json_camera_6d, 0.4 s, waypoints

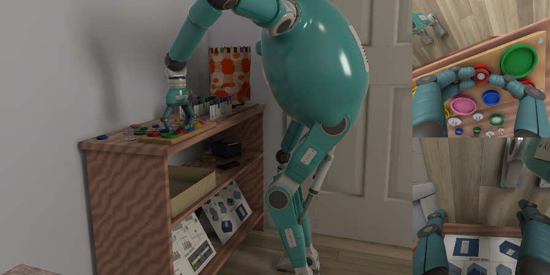R 378 321 1978, 3 98 20, -30 20 -93, 126, tips 0 -75 146, 12 74 147, -12 74 147. L -92 -22 1358, 3 98 20, -75 15 -65, 21, tips 0 21 129, 12 -18 131, -12 -18 131. Base. Camera 995, -3 -98 -20
{"right": {"position": [0.378, 0.321, 1.978], "rotation": [0.953, 0.027, -0.303, -0.302, 0.197, -0.933], "gripper": 0.126, "thumb": [0.000, -0.075, 0.146], "index": [0.012, 0.074, 0.147], "middle": [-0.012, 0.074, 0.147]}, "left": {"position": [-0.092, -0.022, 1.358], "rotation": [0.663, 0.130, -0.737, -0.748, 0.155, -0.645], "gripper": 0.021, "thumb": [0.000, 0.021, 0.129], "index": [0.012, -0.018, 0.131], "middle": [-0.012, -0.018, 0.131]}, "base": [0.000, 0.000, 0.000]}

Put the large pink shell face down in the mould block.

{"right": {"position": [0.378, 0.321, 1.978], "rotation": [0.953, 0.027, -0.303, -0.302, 0.197, -0.933], "gripper": 0.126, "thumb": [0.000, -0.075, 0.146], "index": [0.012, 0.074, 0.147], "middle": [-0.012, 0.074, 0.147]}, "left": {"position": [-0.105, -0.041, 1.368], "rotation": [0.669, 0.131, -0.732, -0.743, 0.157, -0.651], "gripper": 0.048, "thumb": [0.000, 0.033, 0.129], "index": [0.012, -0.032, 0.131], "middle": [-0.012, -0.032, 0.131]}, "base": [0.000, 0.000, 0.000]}
